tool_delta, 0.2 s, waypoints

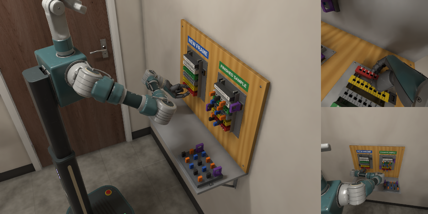R 123 892 1286, 99 -15 4, 15 99 -1, 14, tips 15 31 124, 22 59 124, 6 59 124, -10 43 56, -22 42 51. Base. Camera 1974, -2 62 79, 100 3 0

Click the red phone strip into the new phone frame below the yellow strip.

R500499499501500500487t506546474i497477489m498478488r500500500l500500500 B500500500
